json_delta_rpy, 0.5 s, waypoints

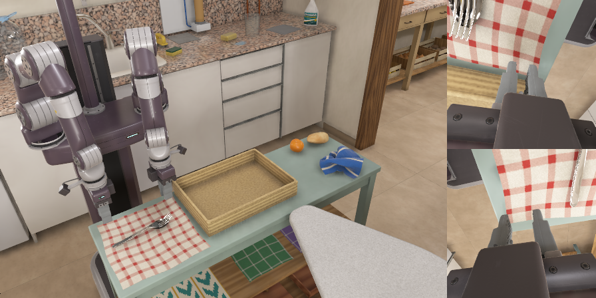R 348 -119 57, -1 -1 -100, 100 -2 -1, 32. L 357 87 50, 0 0 -100, -100 -5 0, 16. Base. Camera 1292 -233 844, -72 43 -55, 54 84 -5

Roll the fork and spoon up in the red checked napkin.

{"right": {"position": {"x": 0.1, "y": 2.0, "z": -0.8}, "rotation": {"roll": 0.1, "pitch": -0.1, "yaw": 0.3}}, "left": {"position": {"x": -1.4, "y": 1.6, "z": -1.0}, "rotation": {"roll": 0.0, "pitch": 0.1, "yaw": -3.0}}, "base": {"forward": -0.1, "left": 0.0, "turn_left": 0.0}}
